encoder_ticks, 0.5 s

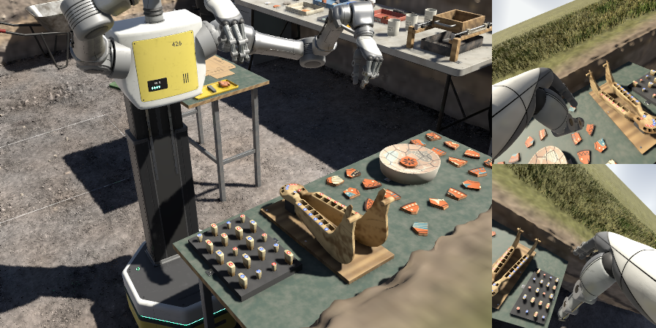R joints 117 39 -62 89 -96 101 -105, 529 56 604, 0 0 -100, 100 0 0, 104, tips 9 -10 133, 25 112 135, 7 113 135, -11 113 131. L joints 6 68 29 116 85 -87 23, 516 517 400, 4 -30 -95, -100 7 -7, 13, tips 15 -30 134, 17 -71 136, 7 -47 80, -11 -43 72. Torso joints 812. Base. Camera 1727 -537 1055, -76 39 -52, 48 88 -5
3377,2488,1340,3062,959,3193,852,104,9,-10,133,25,112,135,7,113,135,-11,113,131,2119,2825,2383,3372,3018,1062,2311,13,15,-30,134,17,-71,136,7,-47,80,-11,-43,72,812,0,0,2048

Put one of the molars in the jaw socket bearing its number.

3379,2488,1341,3062,960,3195,854,104,9,-10,133,25,112,135,7,113,135,-11,113,131,2307,2563,2017,3398,2805,1145,2209,14,15,-29,134,17,-71,136,7,-47,80,-11,-43,72,811,0,0,2048
